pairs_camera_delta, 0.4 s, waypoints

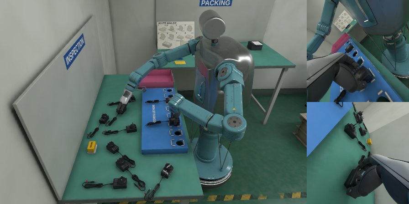R -204 46 1361, -32 70 64, -39 52 -76, 58, tips 15 9 125, 21 82 126, 4 82 126. L 124 104 1195, -1 83 56, 4 56 -82, 33, tips 15 -22 124, 22 -70 125, 4 -71 125. Base. Camera 838, 0 -82 -57

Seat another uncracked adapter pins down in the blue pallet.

R: position x=+0 y=+0 z=+0 grip=-17 thumb thumb_x=+2 thumb_y=+21 thumb_z=-3 index index_x=+0 index_y=-13 index_z=-1 middle middle_x=+0 middle_y=-8 middle_z=-2 | L: position x=+0 y=+8 z=+6 grip=-15 thumb thumb_x=+2 thumb_y=-27 thumb_z=-9 index index_x=-1 index_y=+18 index_z=-5 middle middle_x=+0 middle_y=+10 middle_z=-3
